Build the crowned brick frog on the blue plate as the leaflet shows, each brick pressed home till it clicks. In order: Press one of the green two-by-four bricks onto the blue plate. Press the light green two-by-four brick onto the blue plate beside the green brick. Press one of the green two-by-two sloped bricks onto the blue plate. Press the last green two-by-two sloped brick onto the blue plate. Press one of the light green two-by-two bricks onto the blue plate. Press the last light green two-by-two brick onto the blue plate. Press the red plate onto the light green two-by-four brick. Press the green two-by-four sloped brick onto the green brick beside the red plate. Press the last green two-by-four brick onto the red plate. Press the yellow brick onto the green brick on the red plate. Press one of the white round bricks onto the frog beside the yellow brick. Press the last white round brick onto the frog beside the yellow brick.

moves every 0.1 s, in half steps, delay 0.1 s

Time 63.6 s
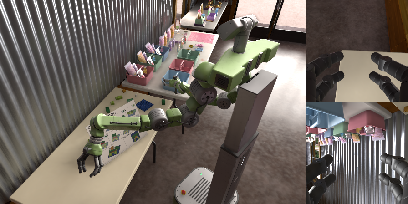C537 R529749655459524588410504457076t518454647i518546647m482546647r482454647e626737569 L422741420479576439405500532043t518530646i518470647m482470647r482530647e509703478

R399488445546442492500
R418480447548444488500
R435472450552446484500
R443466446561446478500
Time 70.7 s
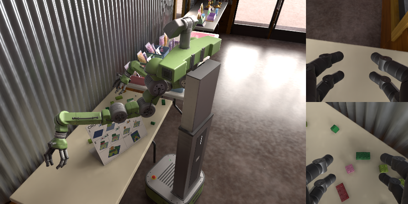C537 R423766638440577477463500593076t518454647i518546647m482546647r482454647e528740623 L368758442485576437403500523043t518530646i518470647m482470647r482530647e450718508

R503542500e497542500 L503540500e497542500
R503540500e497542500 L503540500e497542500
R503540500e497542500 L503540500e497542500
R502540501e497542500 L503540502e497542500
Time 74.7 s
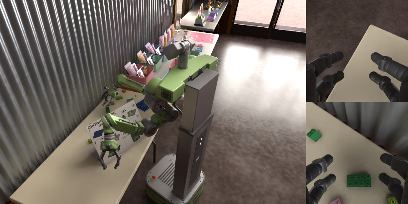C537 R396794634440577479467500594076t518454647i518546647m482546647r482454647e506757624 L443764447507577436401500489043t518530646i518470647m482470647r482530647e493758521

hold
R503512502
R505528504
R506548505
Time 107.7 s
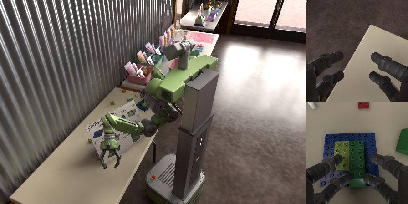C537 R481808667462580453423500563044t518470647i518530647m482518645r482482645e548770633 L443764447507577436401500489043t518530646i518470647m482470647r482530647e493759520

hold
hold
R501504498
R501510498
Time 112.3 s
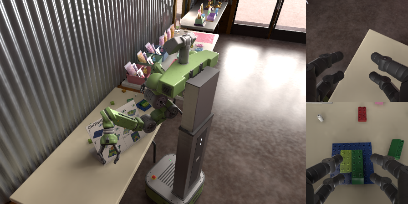C537 R481792667462580454423500563044t518470647i518530647m482530646r482470646e547756633 L443752447507577436401500489043t518530646i518470647m482470647r482530647e492749520

R503452500e500452500 L502452501e500454500
R502454501e499454502 L503452500e500454500
R500456500e499456502 L501454498e500456500
R501454498e500456500 L501456498e500456500
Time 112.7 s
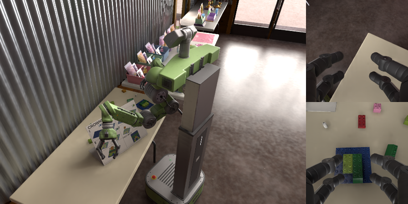C537 R481782667462580454423500563044t518470647i518530647m482530646r482470646e547746634 L443742447507577436401500489043t518530646i518470647m482470647r482530647e492739520

R501454498e500456500 L503456500e500456500
R503454500e500456500 L503456500e500458500
R503458500e500458500 L503458500e500458500
R503460500e500458500 L501458498e500458500
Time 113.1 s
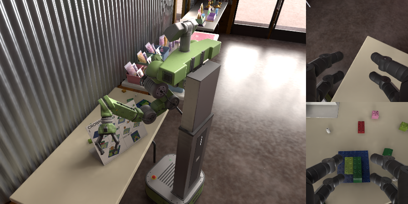C537 R481772667462580454423500563044t518470647i518530647m482530646r482470646e547736634 L443732447507577436401500489043t518530646i518470647m482470647r482530647e492729520

R503458500e500458500 L503458500e500458500
R501458498e500460500 L503458500e500458500
R501456498e499458502 L503458500e500458500
R503456500e499458502 L501456498e500458500
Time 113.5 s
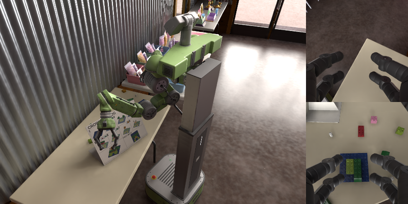C537 R481763667462580454423500563044t518470647i518530647m482530646r482470646e548727633 L443723447507577436401500489043t518530646i518470647m482470647r482530647e492720520

R503456500e499458502 L501456498e498458499
R503458500e499458502 L503458500e500458500
R501458498e500458500 L503460500e502458501
R501464498e500462500 L503464500e502460501
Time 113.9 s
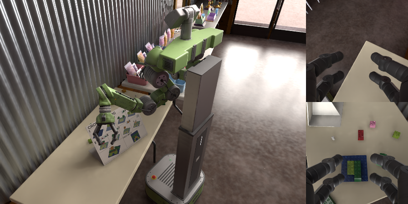C537 R481754667462580454423500563044t518470647i518530647m482530646r482470646e548718633 L443714447507577436401500489043t518530646i518470647m482470647r482530647e492711520

R503472500e500468500 L503472500e503468502
R502482501e500480500 L503482500e504478501
Le502490501
hold
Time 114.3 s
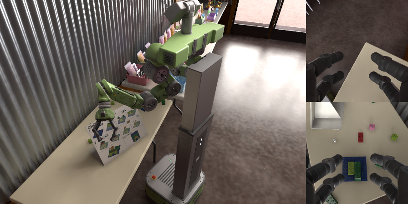C537 R481748667462580454423500563044t518470647i518530647m482530646r482470646e548711633 L443708447507577436401500489043t518530646i518470647m482470647r482530647e492704520

hold
hold
hold
B500500503
B501500510
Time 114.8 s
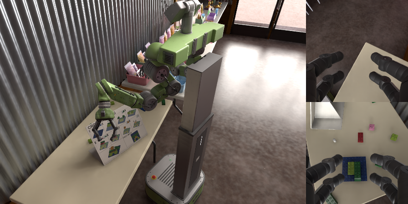C537 R481748667462580454423500563044t518470647i518530647m482530646r482470646e547711633 L443708447507577436401500489043t518530646i518470647m482470647r482530647e492704520

B503501519
R501498498 B505502529
B506502539
B507503548
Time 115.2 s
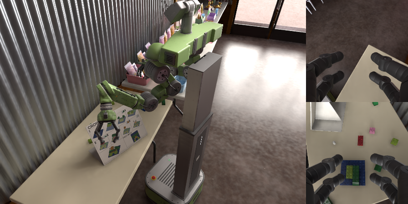C537 R474748664464580452420500559044t518470647i518530647m482530646r482470646e542711634 L448708442510577437401500484043t518530646i518470647m482470647r482530647e493704518

B508503556
B509504562
B509504568
B510504574
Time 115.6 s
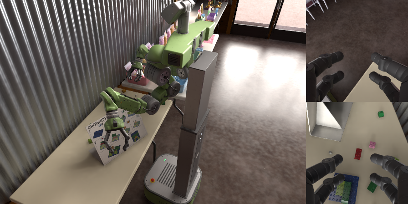C537 R454748651472580447411500546044t518470647i518530647m482530646r482470646e526711632 L463708428520577439405500468043t518530646i518470647m482470647r482530647e496704510

B510504578
B511505580
B512505581
B512505581
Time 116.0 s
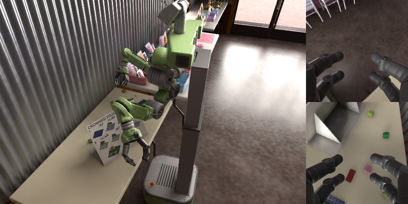C537 R430748627485580442403500524044t518470647i518530647m482530646r482470646e505711625 L490708412534577445415500447043t518530646i518470647m482470647r482530647e503704499

B511505581
B511505579
B510504575
B510504570
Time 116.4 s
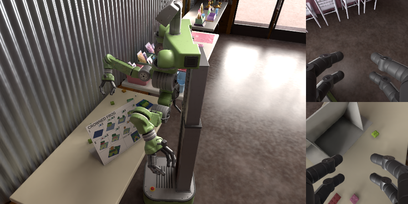C537 R411748597500580440400500500044t518470647i518530647m482530646r482470646e484711613 L520708403546577455430500428043t518530646i518470647m482470647r482530647e513704491

B509504565
B508503559
B507503551
B506502543
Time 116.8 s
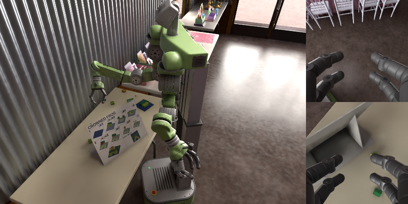C537 R401748569512580441402500480044t518470647i518530647m482530646r482470646e470711600 L547708401554577465446500416043t518530646i518470647m482470647r482530647e522704485

B505502533
B503501524
B502501514
hold
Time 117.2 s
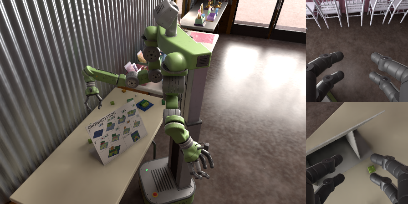C537 R398748554518580443405500470044t518470647i518530647m482530646r482470646e463711592 L561708401557577471455500411043t518530646i518470647m482470647r482530647e527704483

hold
hold
hold
hold
